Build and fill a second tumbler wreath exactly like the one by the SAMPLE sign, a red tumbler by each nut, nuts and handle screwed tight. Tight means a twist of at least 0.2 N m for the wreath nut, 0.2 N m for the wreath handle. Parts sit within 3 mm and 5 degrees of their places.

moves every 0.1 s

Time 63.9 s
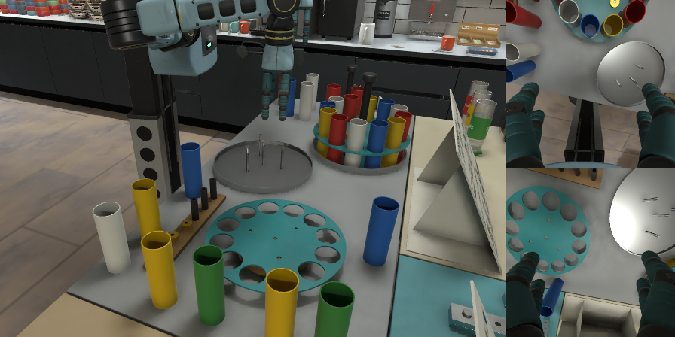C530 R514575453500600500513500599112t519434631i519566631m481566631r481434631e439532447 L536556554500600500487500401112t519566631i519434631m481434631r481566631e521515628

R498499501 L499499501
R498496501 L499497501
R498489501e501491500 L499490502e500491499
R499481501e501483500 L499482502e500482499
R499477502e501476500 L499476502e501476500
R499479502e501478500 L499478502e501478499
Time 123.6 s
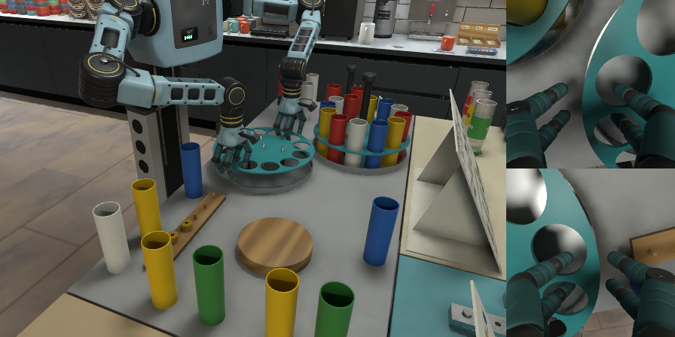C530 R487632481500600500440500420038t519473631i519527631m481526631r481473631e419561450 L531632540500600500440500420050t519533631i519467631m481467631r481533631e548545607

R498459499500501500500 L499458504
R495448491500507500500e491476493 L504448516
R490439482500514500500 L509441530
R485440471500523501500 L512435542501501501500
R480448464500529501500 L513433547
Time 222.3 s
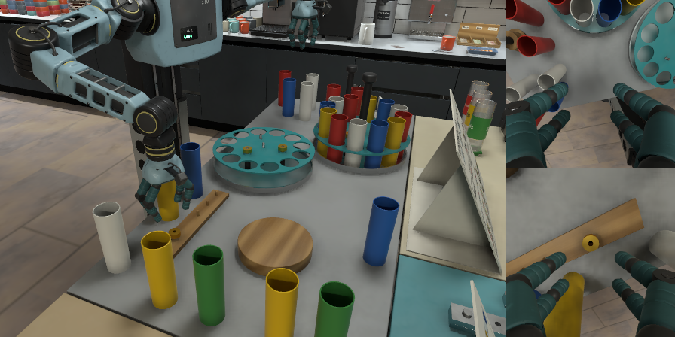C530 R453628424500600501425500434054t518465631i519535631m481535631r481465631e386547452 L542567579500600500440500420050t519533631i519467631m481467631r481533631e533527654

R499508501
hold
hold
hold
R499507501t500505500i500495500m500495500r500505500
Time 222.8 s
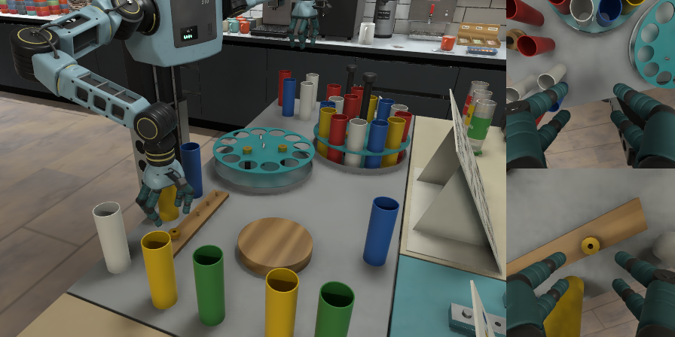C530 R453630424500600500425500434054t518465631i519535631m481535631r481465631e386548452 L542567580500600500440500420050t519533631i519467631m481467631r481533631e533527654

R499515501
R499521501t500505500i500495500r500505500
R500520501t500505500i500495500m500495500r500505500
R500518501i500495500m500495500r500505500
R500516501t500511497i500484496m500484496r500516496
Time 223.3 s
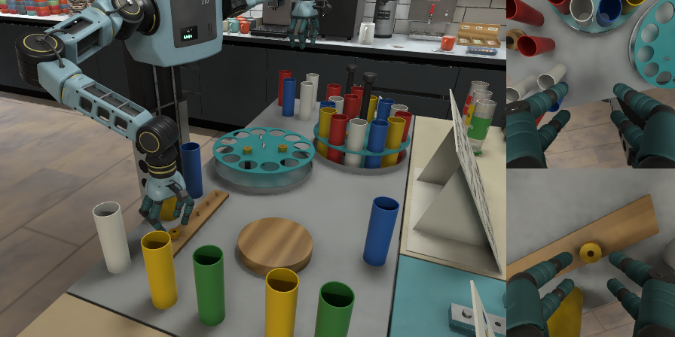C530 R453638424500600500425500434038t518473631i519527631m481527631r481473631e388551451 L542567579500600500440500420050t519533631i519467631m481467631r481533631e533527654

R499515501t500504499i500495499m500496499r500505499
R499513501t500498501i500502501m500503501r500498501
R499509501i500507502m500507502
hold
Rt500499500
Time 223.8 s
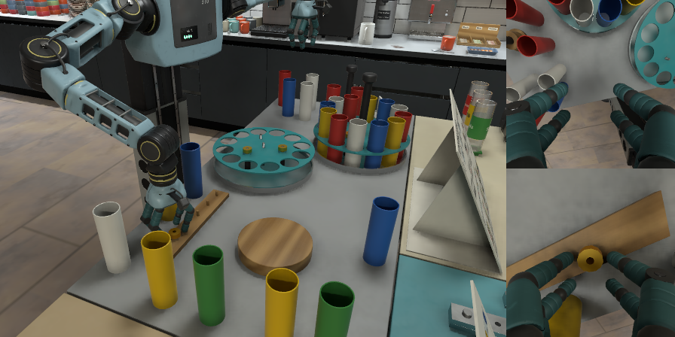C530 R453642424500600500425500434037t518473631i519527631m481527631r481474631e390553451 L542567580500600500440500420050t519533631i519467631m481467631r481533631e533527654

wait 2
Rt500506500i500494500m500495500r500506500
Rt500512500i500488500m500489500r500511500
Rt500508500i500492500m500491500r500508500
Rt500508497i500488496m500488497r500513496
R500500501t500515493i500476489m500478490r500524489
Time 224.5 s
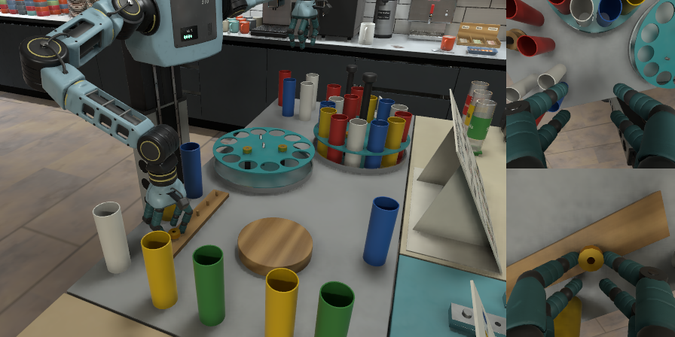C530 R453642424500600500425500434022t518481631i519520631m481517630r481483631e390553451 L542567580500600500440500420050t519533631i519467631m481467631r481533631e533527654

Rt500520490i500468483m500473485r500529484
R500497501
R500485501m500484491r500515491
R499470501
R499455500
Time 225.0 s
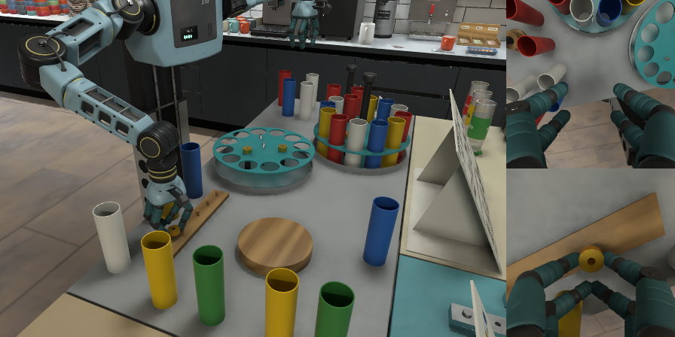C530 R453639424500600500425500434020t518483630i519519631m481506626r481496626e389552452 L542567579500600500440500420050t519533631i519467631m481467631r481533631e533527654

R500445501
R500440501
R501438503500499500500
R506438511500491501500
R513441522500480501500
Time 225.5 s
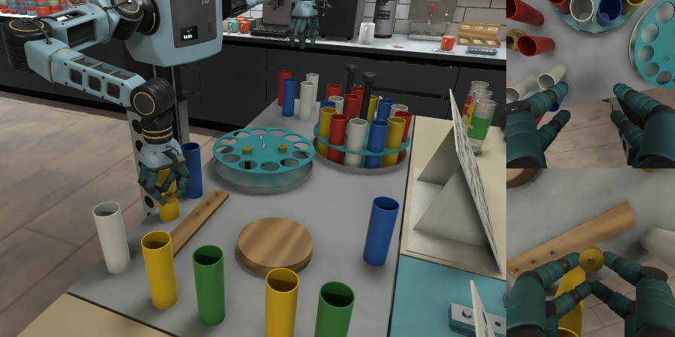C530 R453615425500600499426500432020t518483630i519519631m481506626r481496626e383543452 L542567580500600500440500420050t519533631i519467631m481467631r481533631e533527654

R521457535501469501500
R526477543501461500500
R529492548501457500500
R530498550501455500500
R530499551500455500500
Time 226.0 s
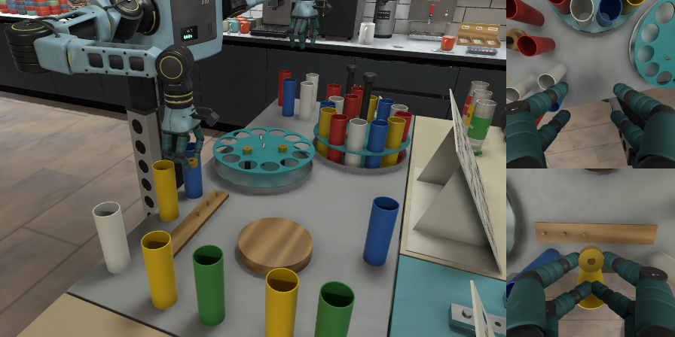C530 R462605439500600499464499407019t518483630i519519631m481506626r481496626e387545451 L542567580500600500440500420050t519533631i519467631m481467631r481533631e533527654

R530500552500455500500
R531499552500456500500
R531499552501456500500e538521494
R531499552501456500500e541519495
R531500553501455500500t500518492i500468483
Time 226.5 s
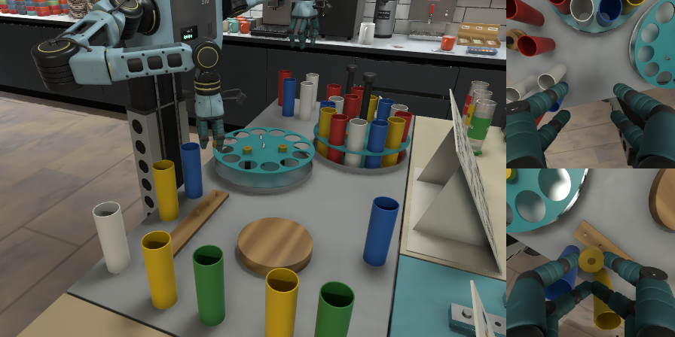C530 R476605463499600500533500406019t518483630i519519631m481506626r481496626e401554448 L542567580500600500440500420050t519533631i519467631m481467631r481533631e533527654

R532500553500455500500
R532500554500455500500
R532500554500456499500
R532500555501456499500
R533500555501456499500
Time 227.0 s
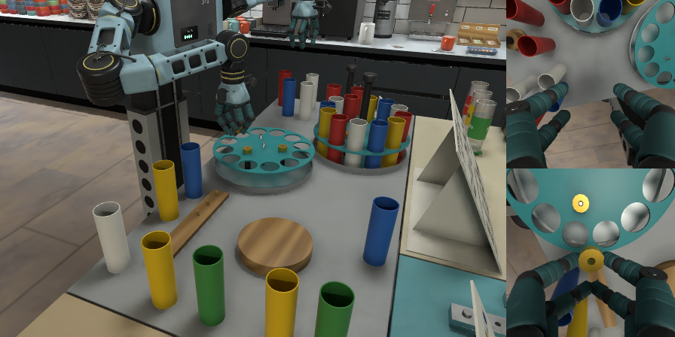C530 R489605485500600499583500445019t518483630i519519631m481506626r481496626e422561450 L542567580500600500440500420050t519533631i519467631m481467631r481533631e533527654

R533500556501456500500
R534502557500455500500
R533505557500456499500
R531512552500460499500
R526518546501466499500
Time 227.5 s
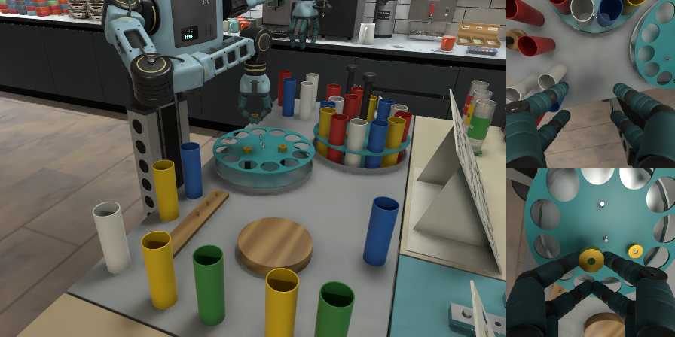C530 R503607509499600499600501505019t518483630i519519631m481506626r481496626e446564460 L542567580500600500440500420050t519533631i519467631m481467631r481533631e533527654

R521520536501474499500
R515517526501480499500
R508510515
hold
R499501502
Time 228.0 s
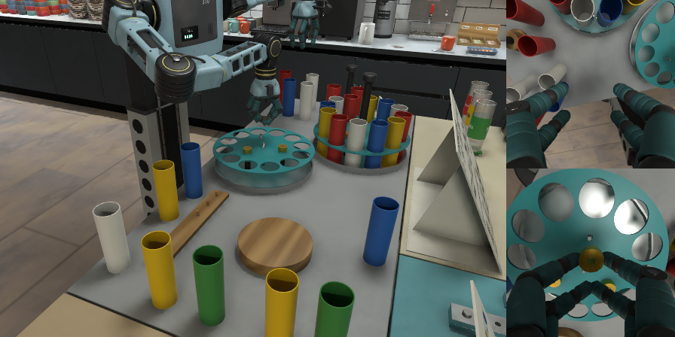C530 R509613520499600499595501532019t518483630i519519631m481506626r481496626e454565467 L542567580500600500440500420050t519533631i519467631m481467631r481533631e533527654

hold
hold
hold
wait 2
R498500498
Rt500517493i500468482
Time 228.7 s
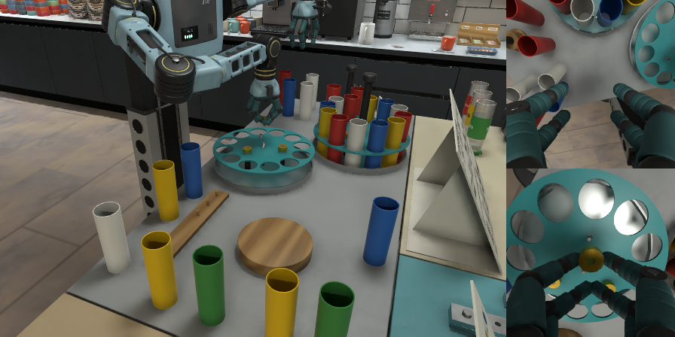C530 R509613520500600500595500531019t518483630i519519631m481506626r481496626e454565467 L542567580500600500440500420050t519533631i519467631m481467631r481533631e533527654

hold
R499499499500499500500
R499499500
hold
hold
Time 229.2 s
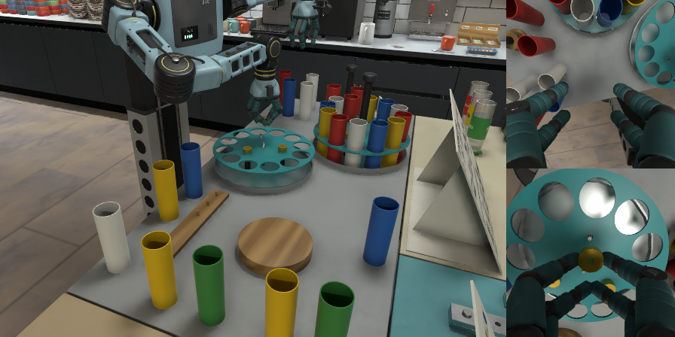C530 R509613519500600500595500532019t518483630i519518630m481506626r481496626e454565467 L542567580500600500440500420050t519533631i519467631m481467631r481533631e533527654

R497506503
R495513506
R495519506
R497520504
R498520501
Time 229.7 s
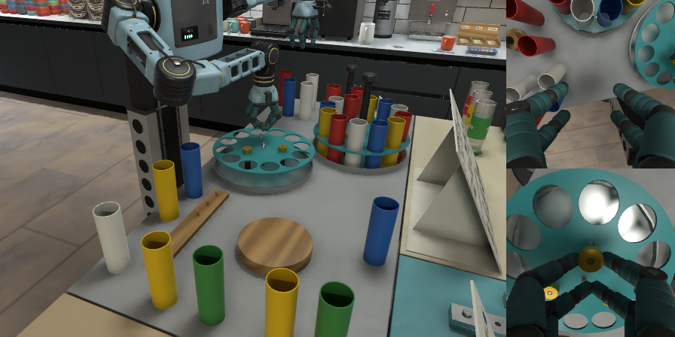C530 R508619521500600500595500532019t518483630i519518630m481506626r481496626e454567468 L542567580500600500440500420050t519533631i519467631m481467631r481533631e533527654

R498518500
R498512499
hold
hold
R499500500
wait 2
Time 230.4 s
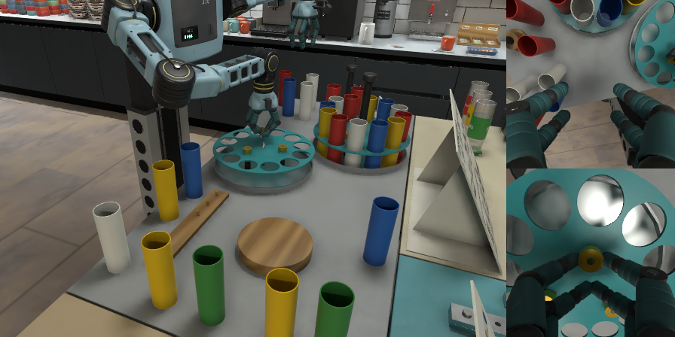C530 R508623521500600500595500532019t518483630i519518630m481506626r481496626e453569468 L542567580500600500440500420050t519533631i519467631m481467631r481533631e533527654

R498500501
R498501501
R498503501
R499505500
hold
hold
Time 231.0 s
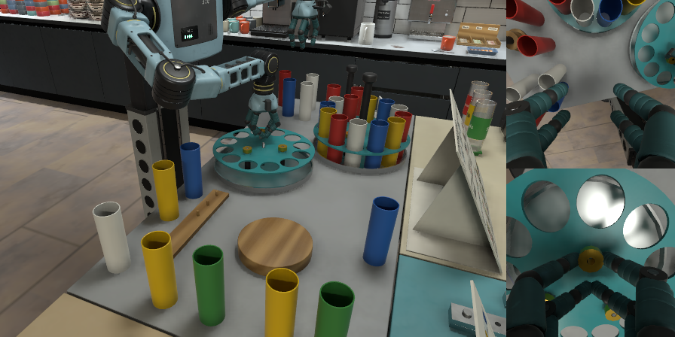C530 R508625521500600500595500532019t518483630i519518630m481506626r481496626e453569468 L542567580500600500440500420050t519533631i519467631m481467631r481533631e533527654

Ri500468481r500516490
hold
hold
R499502500t500519492m500483490
R499505500
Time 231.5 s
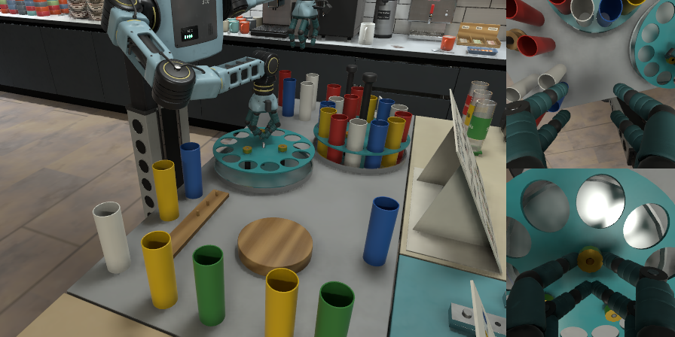C530 R508625521500600500595500532019t518482630i519517630m481506626r481496626e453569468 L542567580500600500440500420050t519533631i519467631m481467631r481533631e533527654

R499507500e498506502
R498507500500504500500t500520491i500468481r500517489
R495504499500522500500
R491502499500543500500
R489500500500559499500m500482489
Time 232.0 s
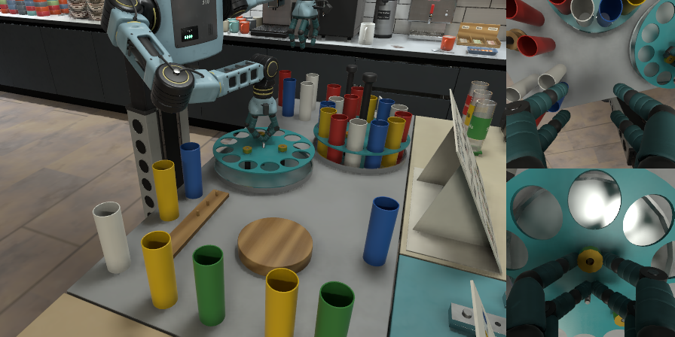C530 R507628521500600500599501513019t518482630i519517630m481506626r481496626e451572469 L542567580500600500440500420050t519533631i519467631m481467631r481533631e533527654

R488500502500566499500e487519505
R489500504500568500500i500467481e487522509
R490500506501568500500
R491500508501568500500
R493500509500568500500e495515511
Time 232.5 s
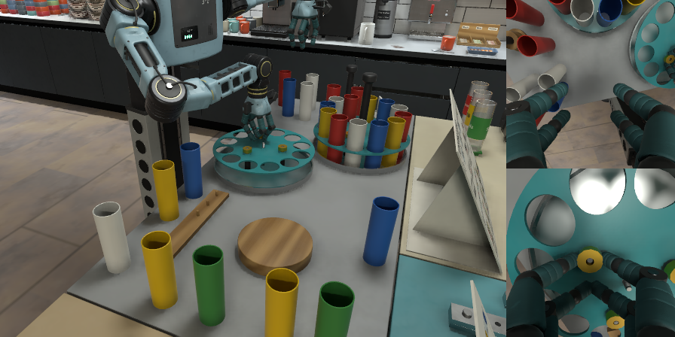C530 R503628522500600500568500426019t518482630i519517630m481506626r481496626e446580472 L542567580500600500440500420050t519533631i519467631m481467631r481533631e533527654

R495500510500568500500e499509509
R497500511500568500500e503504507
R499500511500568500500e506501505
R501500511501568500500e507502507
R503500511501568500500e508500507
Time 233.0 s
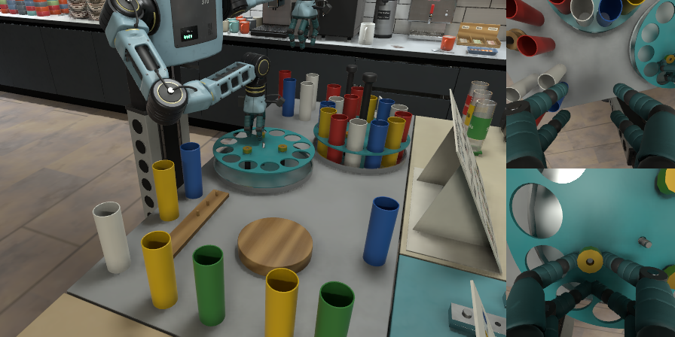C530 R502628527500600500477500403019t518482630i519517630m481506626r481496626e447583475 L542567580500600500440500420050t519533631i519467631m481467631r481533631e533527654

R505500510501569500500e509498506
R507500508500569500500e510498507
R509500506500568501500e509499508
R510500504500568501500e508501509
R510500502501568500500e508499506
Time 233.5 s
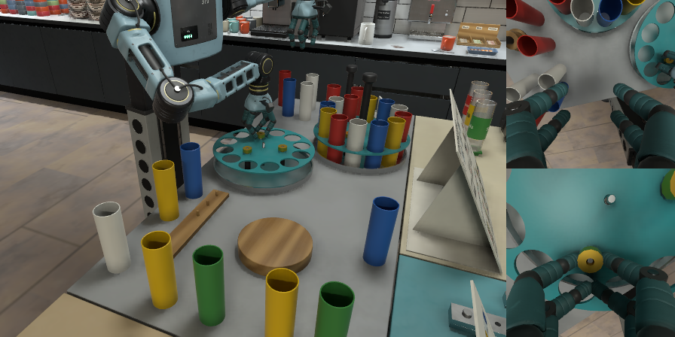C530 R505628530500600500406499465019t518482630i519517630m481506626r481496626e450583478 L542567580500600500440500420050t519533631i519467631m481467631r481533631e533527654

R511500500500568499500i499466480r500518489e505501506
R511500498500568499500e505499504
R510500496500568500500e504499504
R509500494501568500500e504497500
R508500492501568500500e501500500
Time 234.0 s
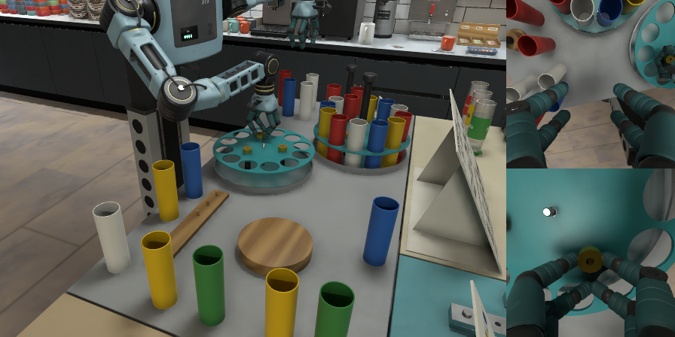C530 R509628530500600500419500558019t518482630i519517630m481506626r481496626e452582480 L542567580500600500440500420050t519533631i519467631m481467631r481533631e533527654

R506500490500568500500e500499498
R504500489500568500500e498501500
R502500488500568500500e497500497
R500500488500568500500e494504499
R498500489500565500500
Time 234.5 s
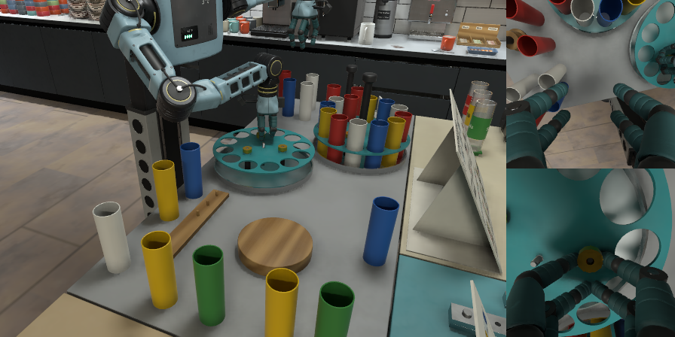C530 R511628526500600500503500600019t518482630i519517630m481506626r481496626e451583479 L542567580500600500440500420050t519533631i519467631m481467631r481533631e533527654

R497500492500547500500
hold
hold
hold
R499500499
